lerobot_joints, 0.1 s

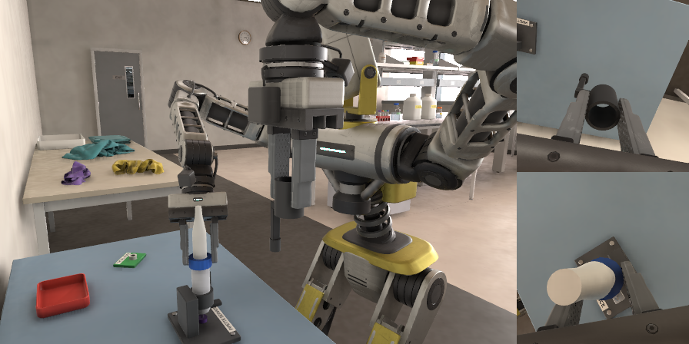R joints 118 31 -123 112 -80 36 13, 445 -27 909, 23 45 -86, 88 -47 0, 42. L joints 136 37 -123 75 -56 98 -159, 485 261 1104, 0 0 -100, 15 99 0, 32. Torso joints 334. Base. Camera 755 553 1208, -60 -77 -20, -79 61 0
{"right_j1.pos": 117.8, "right_j2.pos": 31.4, "right_j3.pos": -122.7, "right_j4.pos": 112.1, "right_j5.pos": -80.0, "right_j6.pos": 36.5, "right_j7.pos": 12.7, "right_grip.pos": 38, "left_j1.pos": 136.2, "left_j2.pos": 36.9, "left_j3.pos": -122.5, "left_j4.pos": 74.6, "left_j5.pos": -55.7, "left_j6.pos": 98.3, "left_j7.pos": -158.9, "left_grip.pos": 29, "t1.pos": 334.0, "forward.pos": 0.0, "left.pos": 0.0, "turn_left.pos": 0.0}

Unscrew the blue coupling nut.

{"right_j1.pos": 110.1, "right_j2.pos": 34.0, "right_j3.pos": -114.8, "right_j4.pos": 105.5, "right_j5.pos": -67.4, "right_j6.pos": 44.4, "right_j7.pos": -18.5, "right_grip.pos": 26, "left_j1.pos": 136.3, "left_j2.pos": 37.0, "left_j3.pos": -122.5, "left_j4.pos": 74.7, "left_j5.pos": -55.7, "left_j6.pos": 98.3, "left_j7.pos": -158.8, "left_grip.pos": 17, "t1.pos": 334.2, "forward.pos": -0.1, "left.pos": 0.0, "turn_left.pos": 0.0}
